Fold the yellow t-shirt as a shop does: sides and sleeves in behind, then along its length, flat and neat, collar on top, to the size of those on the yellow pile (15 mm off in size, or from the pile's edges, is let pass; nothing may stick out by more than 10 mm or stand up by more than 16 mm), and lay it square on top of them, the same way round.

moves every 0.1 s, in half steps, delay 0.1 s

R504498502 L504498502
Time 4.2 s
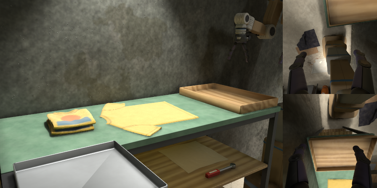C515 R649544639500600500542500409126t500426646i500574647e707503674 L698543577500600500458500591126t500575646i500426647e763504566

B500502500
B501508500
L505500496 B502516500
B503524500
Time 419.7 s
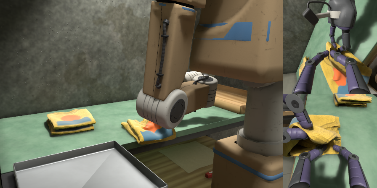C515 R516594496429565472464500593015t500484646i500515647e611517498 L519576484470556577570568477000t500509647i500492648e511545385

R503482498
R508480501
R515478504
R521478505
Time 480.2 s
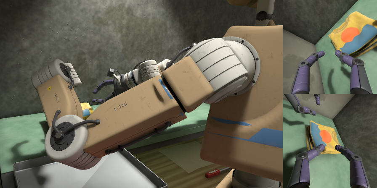C515 R456565483415545528496443582028t500477646i500522646e563553500 L421566462455549574581557512029t500523646i500478647e468558364

R487494499474514509500e488496484 L511492515512486476500
R487492499474514509500e488492484 L511494515511486475500
R488494501476514508500e489492485 L509494516510486476500
R488496501474514509500 L511494515511484477500
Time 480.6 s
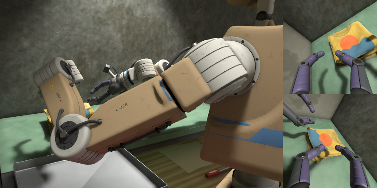C515 R452565483415545528508460591028t500477646i500522646e561553497 L422565465456551574588539525029t500523646i500478647e469559369

R490494500474514509500 L509494513511484477500
R493494500473514507500 L508494511512486476500
R493496500476514508500 L507494510512486476500
R496496501476514508500 L508496507511486477500
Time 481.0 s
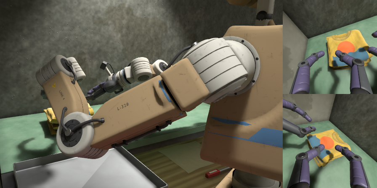C515 R449564483416546528520479596028t500477646i500522646e560553493 L424564468457552574590520538029t500523646i500478647e470559375

R497496500474514509500 L506494505511484477500
R500496500478512507500 L504496502510486480500
R503496500486508505500 L503496500506492488500
hold
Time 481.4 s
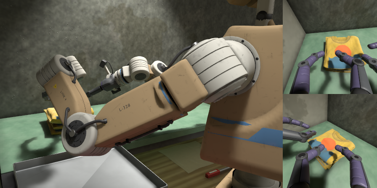C515 R448564483416547528530498595028t500477646i500522646e559555489 L424564470458553574587501549029t500523646i500478647e471560378

hold
hold
Re497492502 L504496499
R502496499e495482511
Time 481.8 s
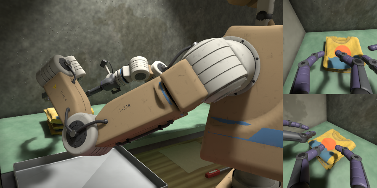C515 R448564483416547528532500595028t500477646i500522646e559555489 L424564470458553574587500550029t500523646i500478647e471560378

Re495476516
Re493474518
R506498501t500505500i500495500 L504498499t500498499i500503499
R506504501500502500500 L504502499t500494498i500509497
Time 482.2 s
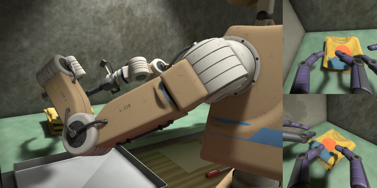C515 R448564483416546528532500595028t500478646i500522646e559550493 L424564470458553574587500550029t500523646i500478647e472561378

R504510499500506500500t500505500 L504510499t500498499i500503499
R505516496500510500500 L506518498t500495499i500508498
R505520496500512500500t500506498i500492498 L506522498t500501501i500499501
R506524498500512500500t500503499i500497499 L506526498t500496499i500506498
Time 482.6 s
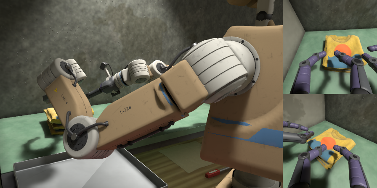C515 R448567483417547532536500593018t500483646i500517646e558551492 L424567469458553574587500550019t500519645i500483645e472562377

R506524498500512500500t500507498i500491497 L506528498t500501501i500500501
R506524495500512500500t500498501i500502501 L508524497t500495499i500507498
R505518496500512500500 L506518498t500500501i500499501
R504512499500508500500 L504512499501502502500t500502501i500495502
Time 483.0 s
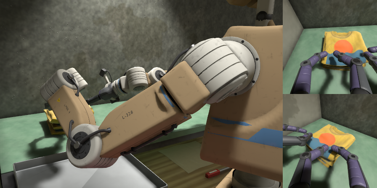C515 R449573482420547539544500590006t500488645i500511645e557551489 L425574469458553574587500549013t500517645i500487645e475566375

R504504499500504500500 L504508499
R506500501 L504500499500500500500
hold
hold
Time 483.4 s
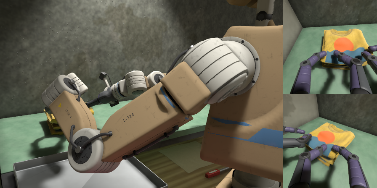C515 R449575482422547542548500588014t500485646i500515646e556551487 L425576469459553574587500549019t500518646i500483646e475568373

hold
R503498500 L503498500
R503502500 L503502500
R504506499 L504504499
R504506499 L503504498
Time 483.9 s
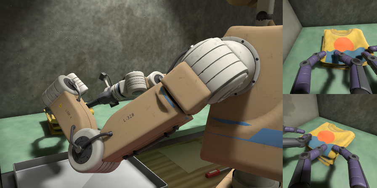C515 R449576482422547542548500588014t500485646i500515646e557551487 L425577469459553574587500549020t500519646i500482647e475568373

R503506500 L502504499
R503506500e497492500 L503506500
R504506499 L503506500
R504504502 L503504500
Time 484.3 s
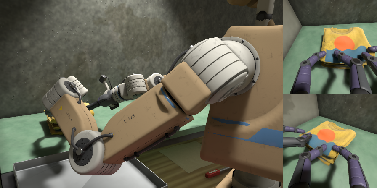C515 R449578482422547542548500588014t500485646i500515646e557551487 L425579469459553574587500549020t500519646i500482647e476568373

R504506502 L503504498
R504506499 L503504498
R504506499 L503504500
R503506500 L503504500
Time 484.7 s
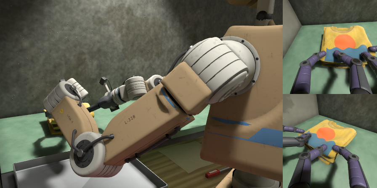C515 R449580482422547542548500588014t500485646i500515646e557551487 L425580469458553574587500549020t500519646i500482647e477569372

R503506500 L503504500
R504504499 L503504500
R504506499e496494498 L503504500
R503506500e494490499 L504504499
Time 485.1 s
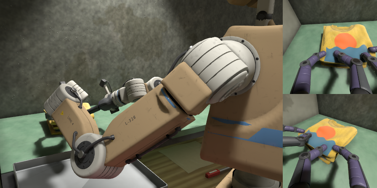C515 R449582482422547542548500588014t500485646i500515646e557552486 L425582469459553574587500549020t500519646i500482647e477570372

R504504502 L503506498
R504506499 L502506499
R503506500 L503504500
R503508500 L503504500
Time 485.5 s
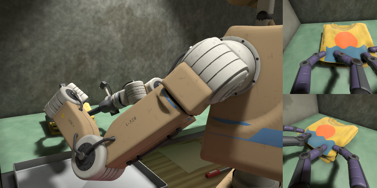C515 R449584482422547542548500588014t500485646i500515646e557551487 L425584469458553574587500549020t500519646i500482647e478571371

L503504500
R503496500i500501501 L503496500
hold
hold
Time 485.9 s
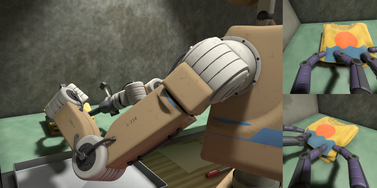C515 R449584482422547542547500588014t500485646i500515647e557551486 L425584469458553574587500549020t500518646i500482647e478571371

hold
Lt500500501
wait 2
L503496500
R504488502e499488496 L503486500e500488503
R504470502e501472494 L503468500t500501500e501470502
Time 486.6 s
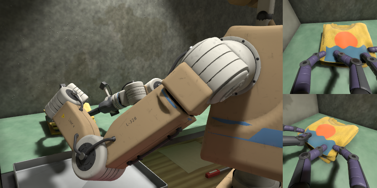C515 R449584482422547542547500588014t500485646i500515647e556551486 L425584469459553574587500549019t500518647i500482647e478571371

R503452500e500456493 L503452500e501456502
R504446499e500452493 L504446499e500452503
R504446499i500499499e500452493 L504448499e498452504
R504456499e500456493 L503454500e500454503
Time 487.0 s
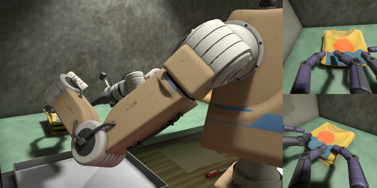C515 R449574482422547542548500588014t500485646i500516647e557543486 L425574469458553574587500549020t500519647i500482647e478563371

R503470500e500462490 L503470500e502460499
Re499478491 Le502480499
hold
hold
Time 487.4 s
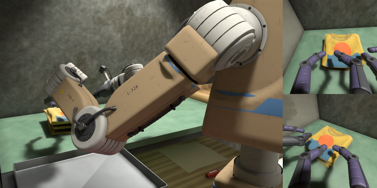C515 R449570482422547542548500588013t500485646i500514646e557536485 L425570469459553574587500549020t500519647i500482647e478555371

hold
hold
R508494501t500492500i500508500 L502494503t500506499i500493500
R514494502t500482500i500519500 L503494508t500514499i500485500
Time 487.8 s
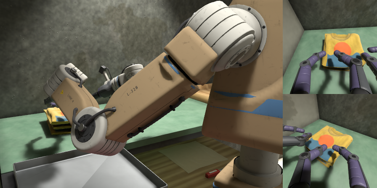C515 R449569482422547542548500588014t500484646i500515646e557536485 L425569469458553574587500549021t500519647i500482647e478556371

R521492505e512514513 L503496515501500502500t500513500
R527488510e517518520 L503496520
R534486510e522520526 L500494527501498502500
R540484511501500502500e526522528 L501492532502498503500
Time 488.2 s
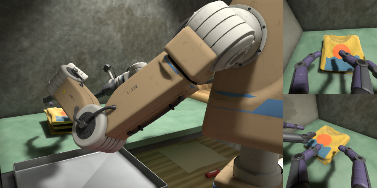C515 R454568484422547542547500588049t500467646i500532646e560539489 L425569473458552574587500549048t500533646i500468647e478555373

R544484513e528524529 L502492536504498502500
R548482515501498502500e531522532 L501492539504498502500
R551482515e532520534 L502494543504498502500
R551480515501500502500e531516532 L500494544505498504500
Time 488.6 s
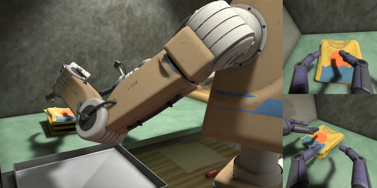C515 R463565486421546541546500589050t500467646i500533646e566544496 L424568481457550575586500550049t500533646i500467647e479553379

R551482515501500502500 L500492544
R551480515 L500492544502498503500
R551480515501500502500 L502492543505498504500
R548482515 L502494540
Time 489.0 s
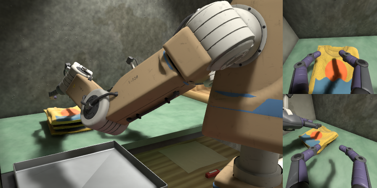C515 R474561490421545541546500589050t500467646i500533646e573546504 L424568491455547576586500551049t500533646i500467647e480550387

R544484513501498502500 L502494536504498502500
R540484511 L502492533
R533486508 L503494528502498503500
R528488507 L502494523
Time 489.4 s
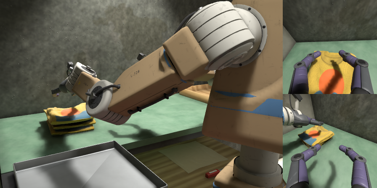C515 R483558493420544540545500590050t500467646i500533646e579546511 L423567500454545576585500552049t500533646i500467647e481546394

R521492505 L501496514
R514494502 L503494508
R507496500501500502500 L503496500
L502496499
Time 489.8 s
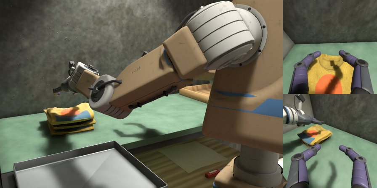C515 R486557494420544540545500589050t500467646i500533646e582546514 L423567503453544576585501552049t500533646i500467647e482544398

hold
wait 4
R500498497 L502496496
hold
R502498496
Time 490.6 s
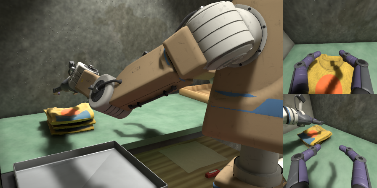C515 R486557494420544540545500589050t500467646i500533646e582545514 L423567503453544576585501552049t500533646i500467647e482544398

hold
hold
L502496496
L500496493 B500500498
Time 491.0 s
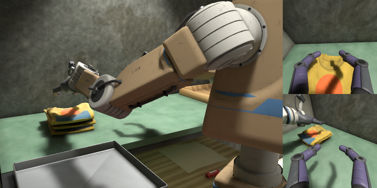C515 R486557494420544540545500589050t500467646i500533646e582545514 L423567503453544576585501552049t500533646i500467647e482544398

L497498490500498500500 B500500496
L497498485 B500500495
L494496482500496500500 B500500493
L491496477 B500500491
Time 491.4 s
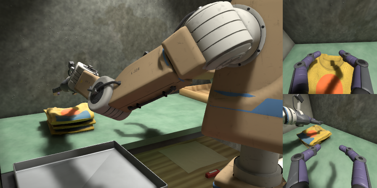C515 R487557495420544541546500589050t500467646i500533646e583545514 L423567502453544576585501552049t500533646i500467647e482545397

L488496474501496502500 B500500489
L486496471501494502500 B500500488
L486498468500494500500 B500500486
L484496465500494500500e489504478 B500500485
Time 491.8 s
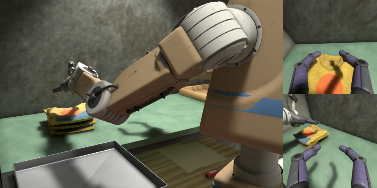C515 R490557498421544544549500587050t500467646i500533646e586545514 L423567502452544576585501553049t500533646i500467647e480547397

L482496461500494500500 B500500483
L478496459500492500500 B500500482
L478498457500492500500 B500500481
L476498453500492500500 B500500480
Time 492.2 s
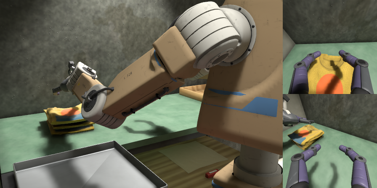C515 R495557502424544548553500585050t500467646i500533646e591545514 L423567502452544576585501553049t500533646i500467647e478550396

L475496452500492500500 B500500478
L475496449500492500500 B500500477
L474496447500490500500e487508465 B500500477
L474496447500490500500 B500500477
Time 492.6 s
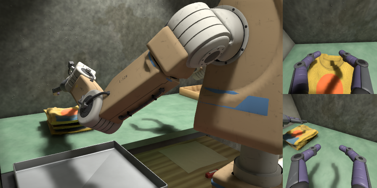C515 R501557508427544553559500581050t500467646i500533646e598545513 L423567502453544576585500552049t500533646i500467647e475553395

L472498448500490500500 B500500476
L471496447500490500500 B500500476
L472496444500490500500 B500500476
L473496446501490502500 B500500476
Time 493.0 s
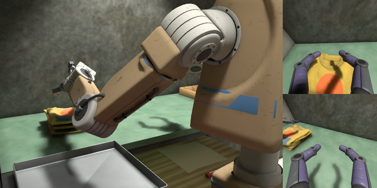C515 R509557514431544558564500577050t500467646i500533646e606545512 L423567502453544576585500553049t500533646i500467647e472555395

L474498447500490500500 B500500476
L472496448500490500500e490500465 B500500476
L473496450500492500500e487500465 B500500477
L475496449500492500500e491502467 B500500477
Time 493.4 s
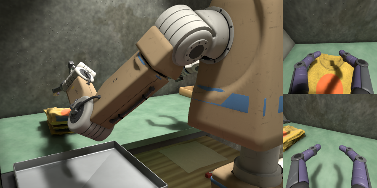C515 R516557519436544563570500572050t500467646i500533646e613545510 L423567502453544576585500553049t500533646i500467647e469557394

L475498449500490500500e494504468 B500500478
L475496452500490500500 B500500479
L477496455500492500500 B500500480
L479496458498492501500 B500500481
